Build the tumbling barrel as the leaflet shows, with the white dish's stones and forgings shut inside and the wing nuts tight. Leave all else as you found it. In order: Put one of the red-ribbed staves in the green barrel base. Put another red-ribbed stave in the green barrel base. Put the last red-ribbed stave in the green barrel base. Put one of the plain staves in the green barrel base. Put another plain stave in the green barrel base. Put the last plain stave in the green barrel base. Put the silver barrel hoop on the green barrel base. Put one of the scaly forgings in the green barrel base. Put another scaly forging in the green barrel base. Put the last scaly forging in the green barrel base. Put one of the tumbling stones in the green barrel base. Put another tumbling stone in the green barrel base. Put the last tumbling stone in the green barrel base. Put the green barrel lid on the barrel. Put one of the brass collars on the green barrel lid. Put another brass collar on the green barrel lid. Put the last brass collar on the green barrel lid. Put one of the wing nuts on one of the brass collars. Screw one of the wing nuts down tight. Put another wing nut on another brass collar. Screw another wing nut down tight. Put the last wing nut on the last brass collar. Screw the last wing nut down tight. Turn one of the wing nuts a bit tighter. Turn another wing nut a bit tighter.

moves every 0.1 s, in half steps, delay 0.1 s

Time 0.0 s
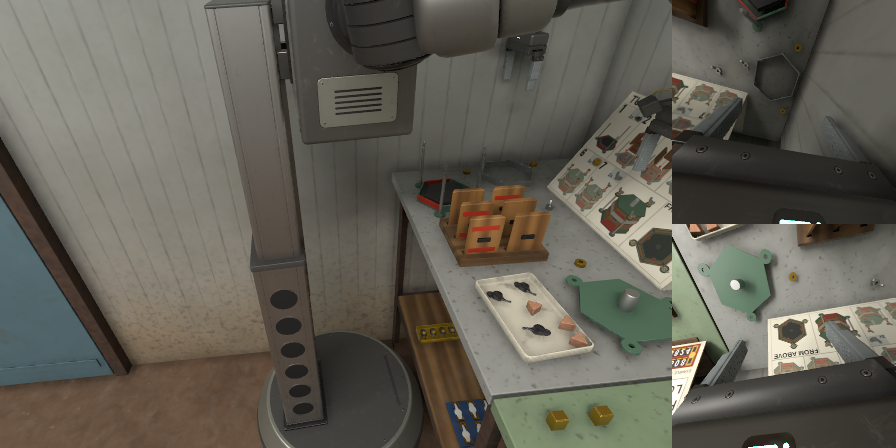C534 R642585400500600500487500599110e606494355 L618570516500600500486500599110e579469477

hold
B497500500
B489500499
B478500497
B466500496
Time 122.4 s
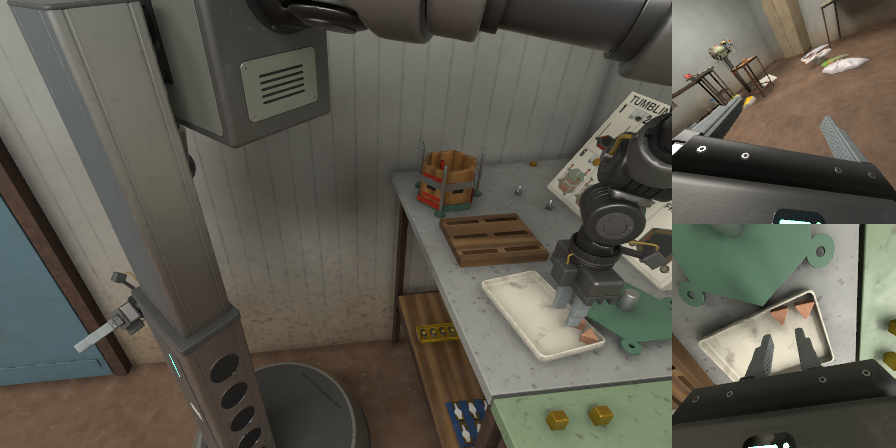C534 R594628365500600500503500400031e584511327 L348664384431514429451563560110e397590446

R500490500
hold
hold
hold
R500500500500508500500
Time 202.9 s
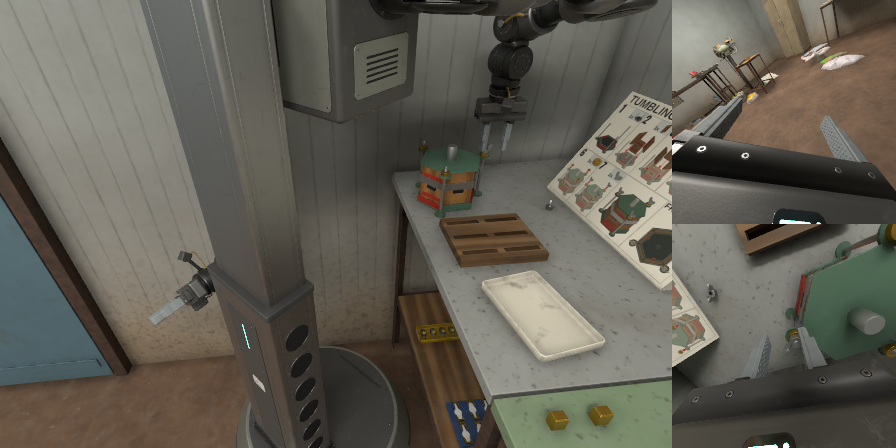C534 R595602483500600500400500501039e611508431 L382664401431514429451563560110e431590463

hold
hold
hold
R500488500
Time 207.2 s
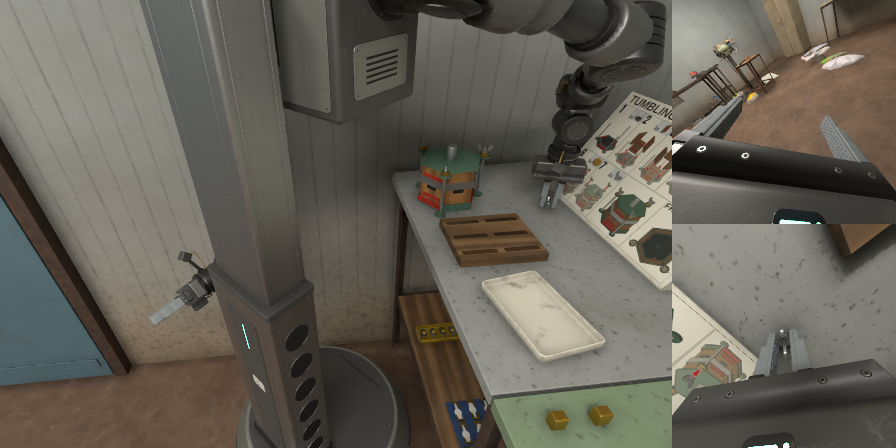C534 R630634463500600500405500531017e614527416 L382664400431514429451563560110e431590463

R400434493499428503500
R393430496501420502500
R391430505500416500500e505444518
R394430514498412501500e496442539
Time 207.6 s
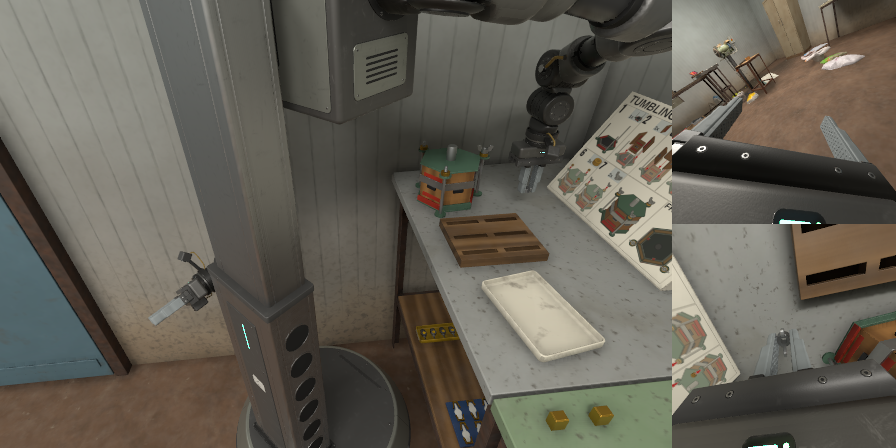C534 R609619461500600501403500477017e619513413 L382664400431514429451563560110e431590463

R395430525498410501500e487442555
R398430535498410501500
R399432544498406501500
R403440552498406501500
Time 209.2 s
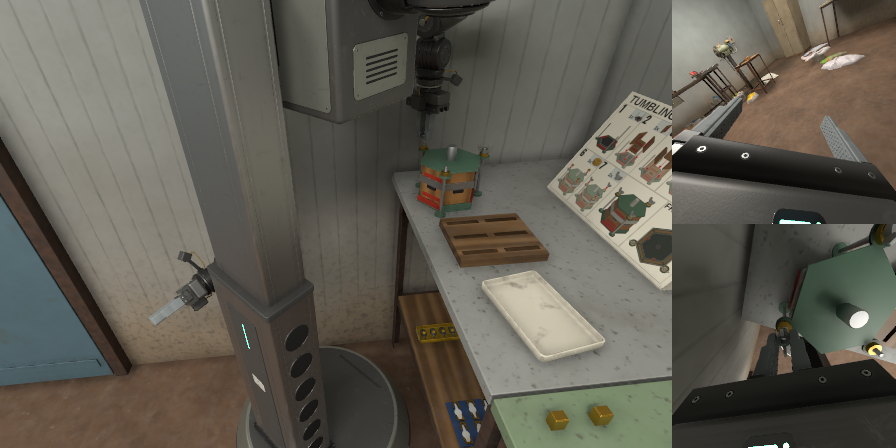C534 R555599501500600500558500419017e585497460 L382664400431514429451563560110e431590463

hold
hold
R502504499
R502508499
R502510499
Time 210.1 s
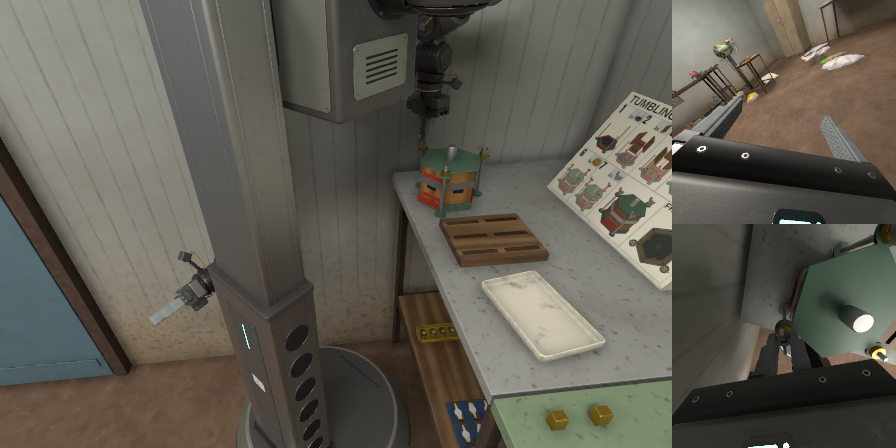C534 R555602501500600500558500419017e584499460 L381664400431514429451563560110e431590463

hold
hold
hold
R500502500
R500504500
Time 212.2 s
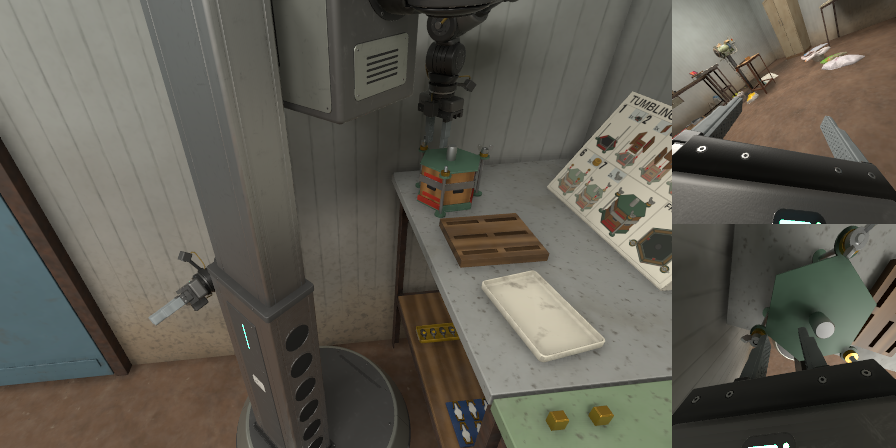C534 R559601492500600501558501419040e592496454 L382664400431514429451563560110e431590463

R459500513
R470500532
R491500541
R512500539
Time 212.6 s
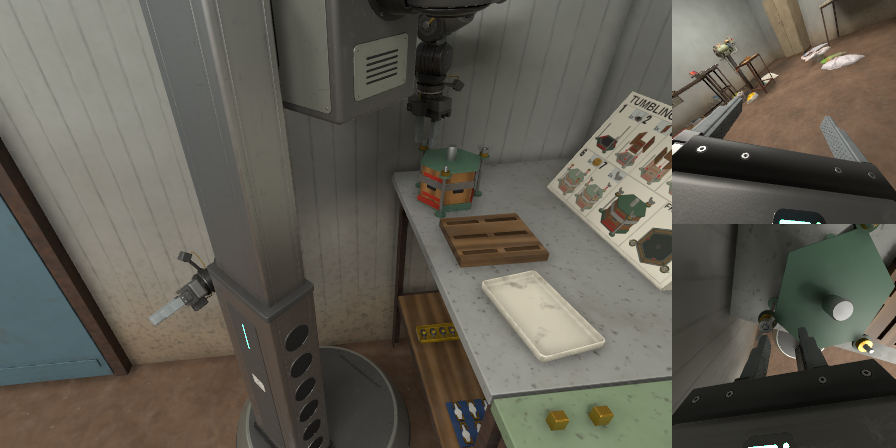C534 R554601496500600500559500419039e587497458 L382664400431514429451563560110e431590463

R530500534
R538500525
R541502505
R539502483
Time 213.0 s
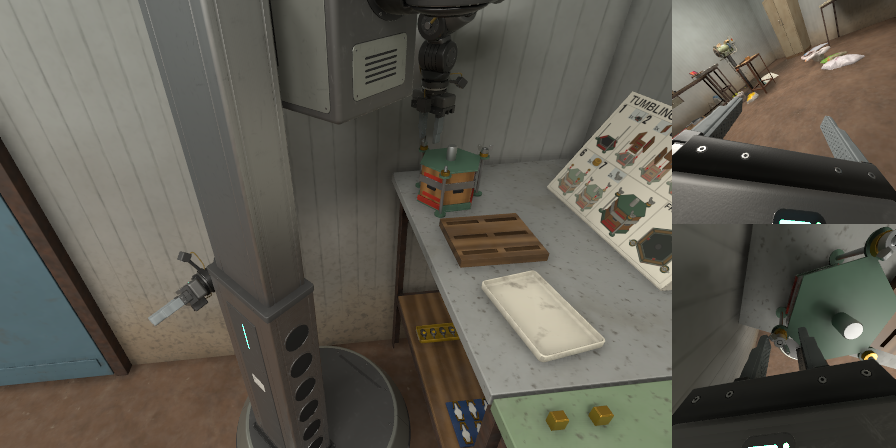C534 R560601501499600500559500419040e587497458 L381664400431514429451563560110e431590463

R526500468
R511500458
R491500459
R475500466
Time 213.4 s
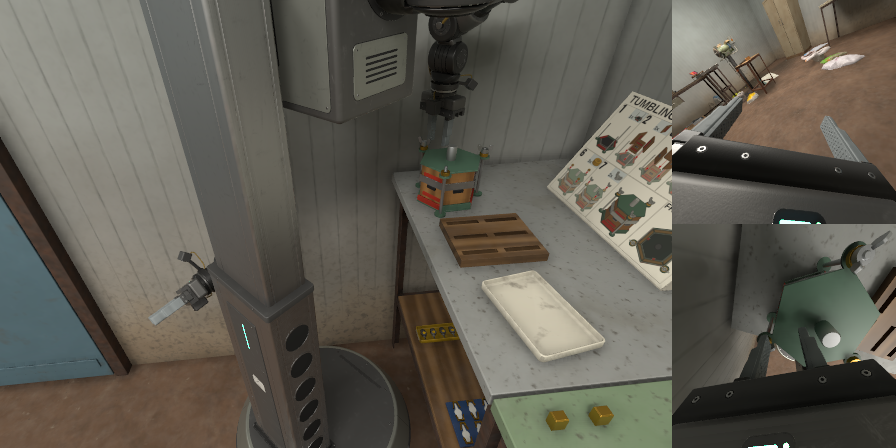C534 R563601494500600501559501419040e593497453 L382664400431514429451563560110e431590463

R462500480
R453500489
R456500510e469500523
R469500531
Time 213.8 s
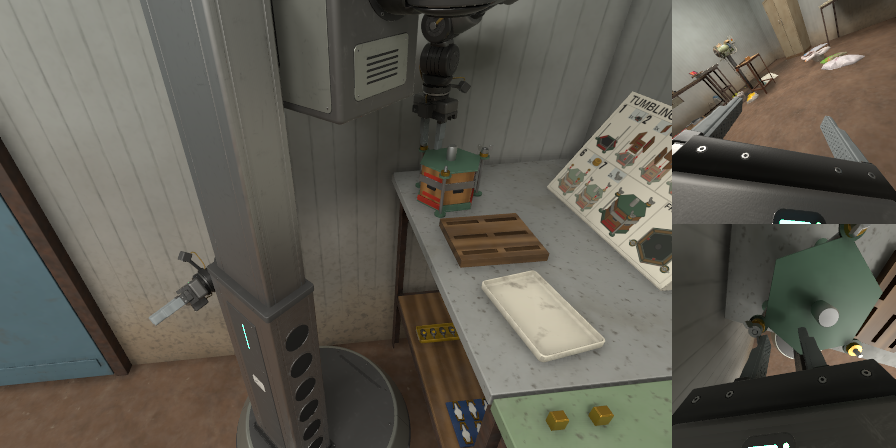C534 R556601492500600500558500419039e590497455 L382664400431514429451563560110e431590463

R490500540
R509500541
R526500536
R535500527
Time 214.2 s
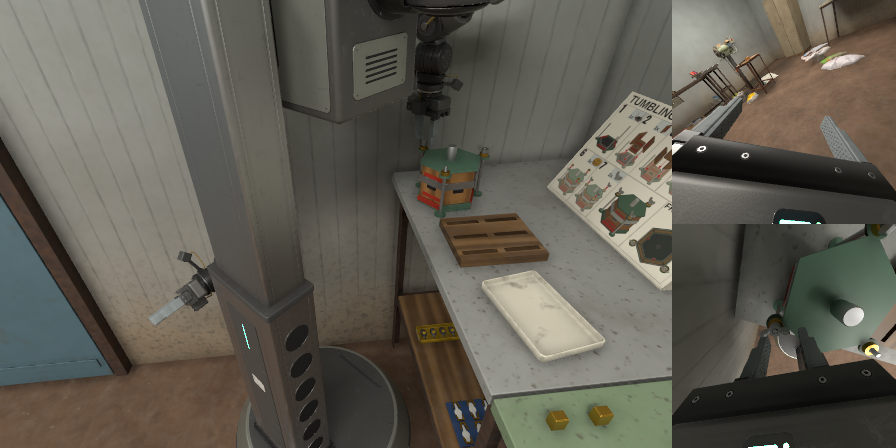C534 R555601499500600500559500419039e586498458 L381664400431514429451563560110e431590463

R541500509
R543500491
R531500469
R517500459
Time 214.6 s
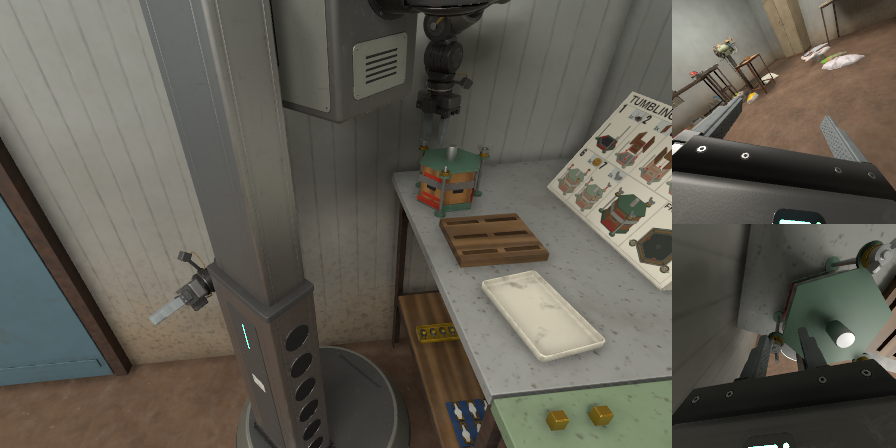C534 R562601500499600500559501419041e589497457 L381664401431514429451563560110e431590463

R496500459
R476500465
R462500475
R455502484
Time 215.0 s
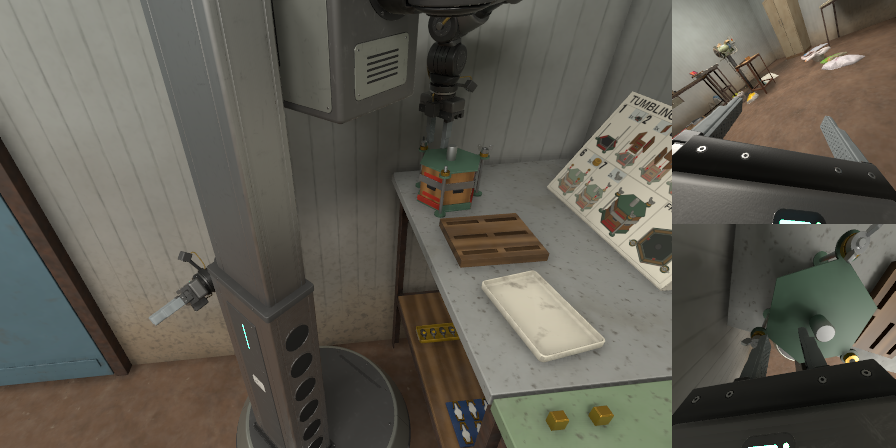C534 R560602492500600501558501419040e593497453 L382664400431514429451563560110e431590463

R457500505e473500521
R467500527
R487500539
R504500541
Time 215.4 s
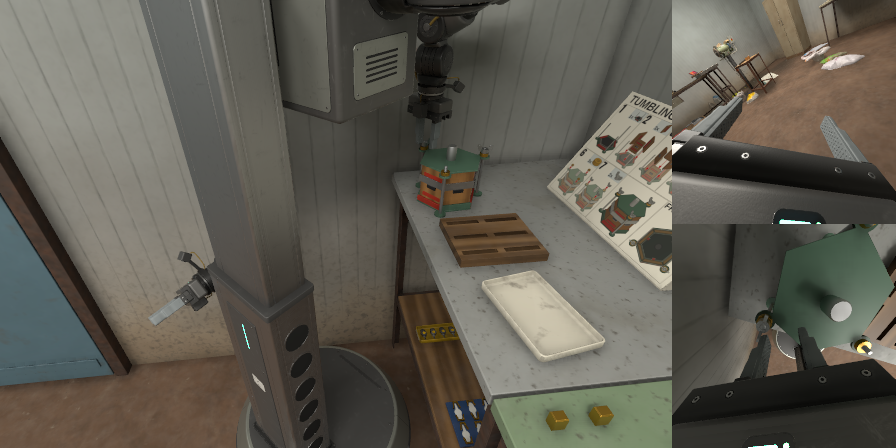C534 R554602495500600500559500419039e587498458 L382664400431514429451563560110e431590463

R523500538
R531500528
R541500512
R545500494
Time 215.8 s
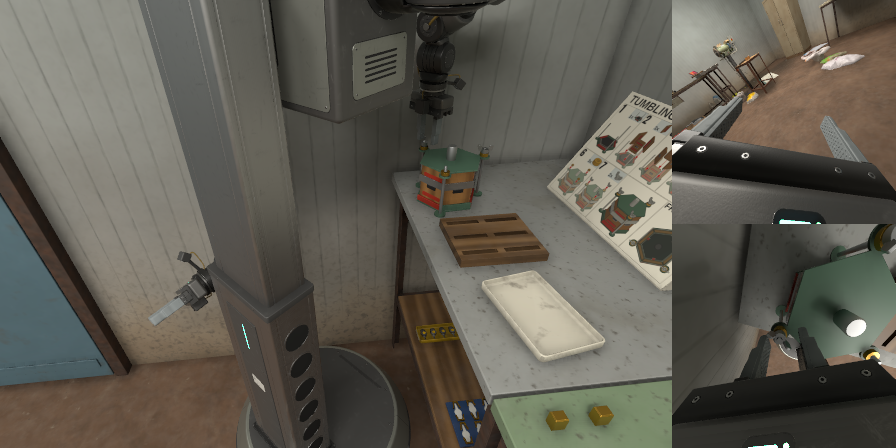C534 R558602501499600500559500419040e586498458 L381664400431514429451563560110e431590463

R534500475
R520500462
R499500457
R480500463
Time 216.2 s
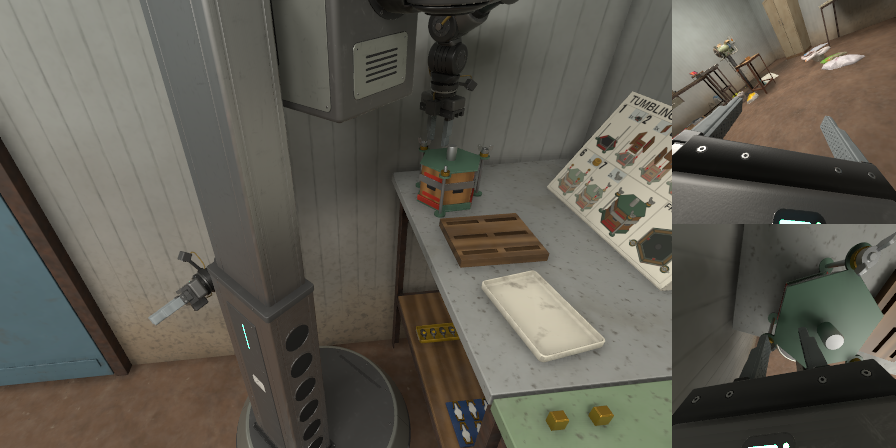C534 R564602496500600500559501419040e591497454 L382664401431514429451563560110e431590463

R464500472
R457500480
R457500501e477498521
R465500524
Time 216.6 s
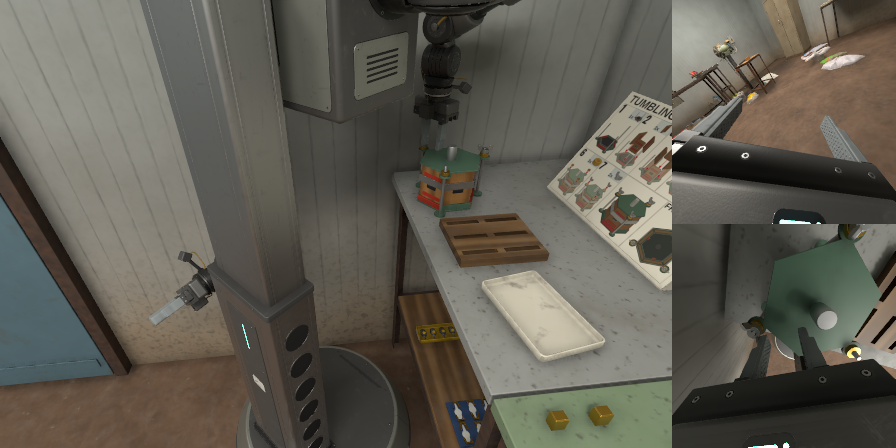C534 R556602492500600500558500419039e591498455 L381664400431514429451563560110e431590463

R482500537
R497500540
R506500528
hold
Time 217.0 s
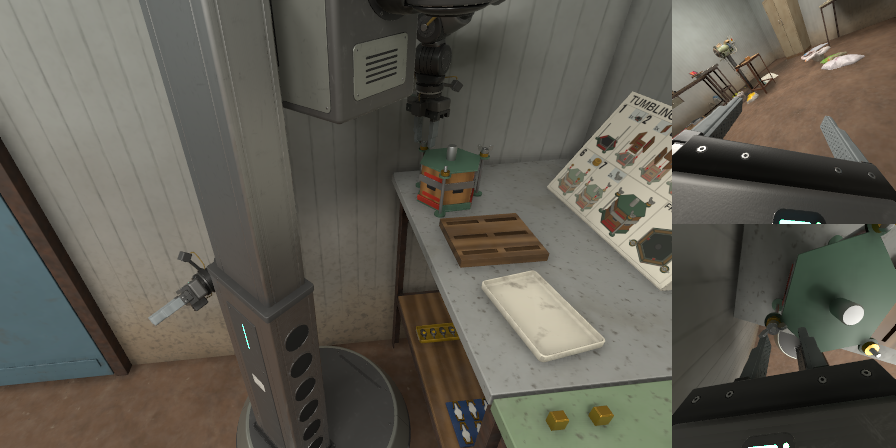C534 R554602498500600500559500419039e586498459 L381664400431514429451563560110e431590463

hold
hold
R503488501
R505474497
R513458482
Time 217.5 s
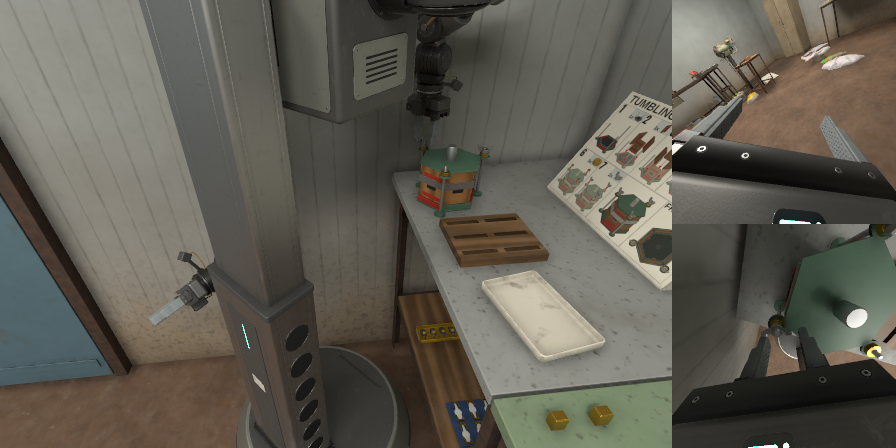C534 R555601498500600500559500419040e586497458 L381664400431514429451563560110e431590463

R523454463500500500494
R539458438
R554470416
R565486401e574476423
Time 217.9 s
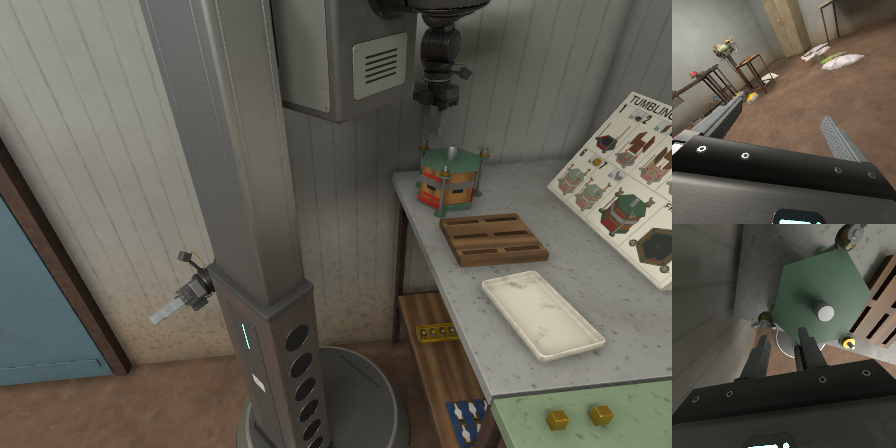C534 R561592490500600501559500419034e597489449 L381664401431514429451563560110e431590463

R570498394e576484413
R573510392e571496409
R573518395
R572524397
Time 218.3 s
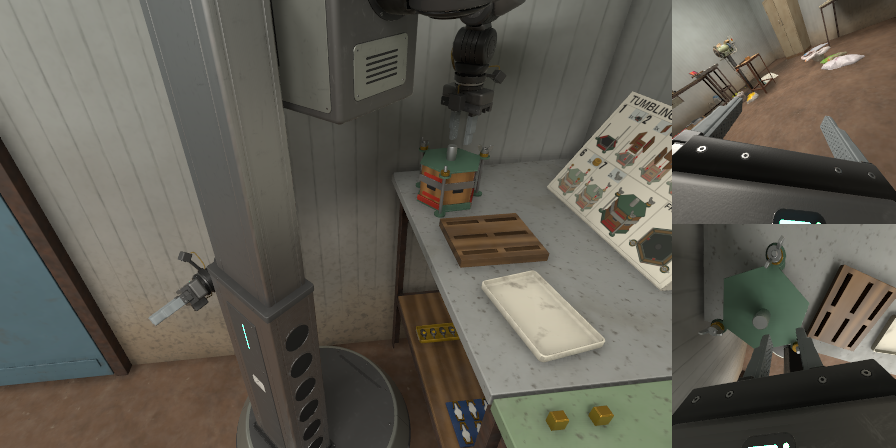C534 R575592468500600501559501419034e612488430 L382664400431514429451563560110e431590463

R574528396498502501500e558528389
R574532398498506501500e554538377
R576532402500510500500e544540371
R578532401499516498500e535544363
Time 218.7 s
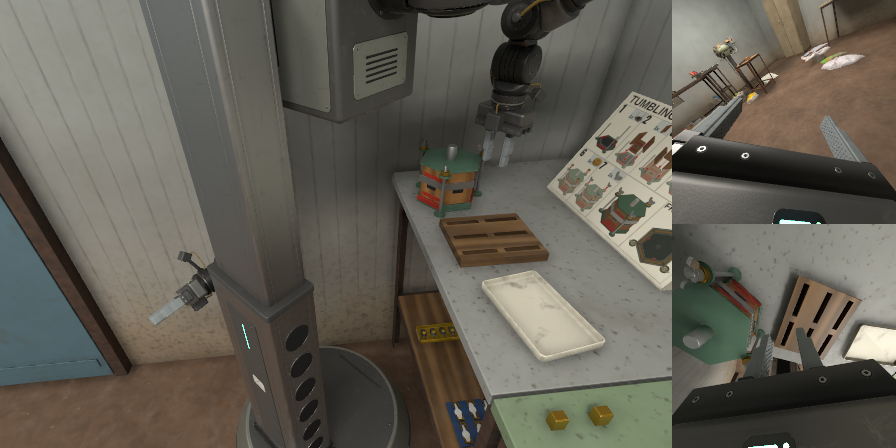C534 R590598447499600500557501418034e623494405 L382664400431514429451563560110e431590463

R578532401499522498500
R581534402500526500500
R582532403500528500500
R583532405500528500500e494524380
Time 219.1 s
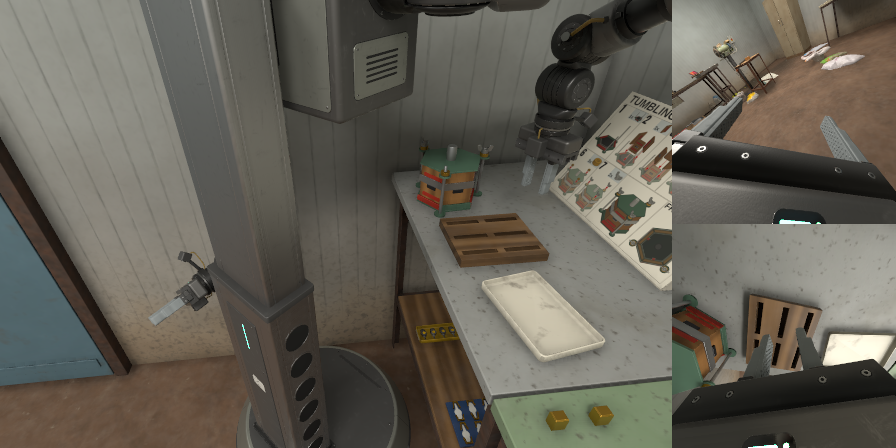C534 R604604430500600500545500411034e626500384 L382664400431514429451563560110e431590463

R583532405499528498500
R585532406499528498500
R586530408500528500500
R586532410500528500500
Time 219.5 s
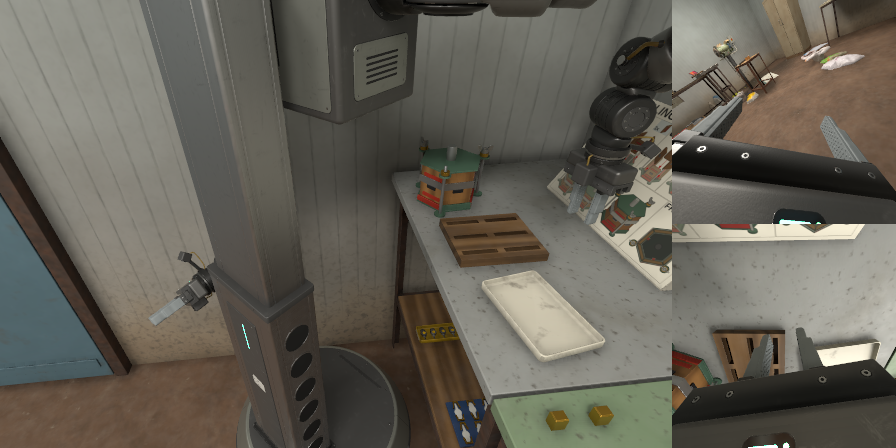C534 R621611410500600500527500404034e624503362 L382664400431514429451563560110e431590463

R587532409502528499500
R587532412501526497500
R591530412499528498500
R592530414499528498500
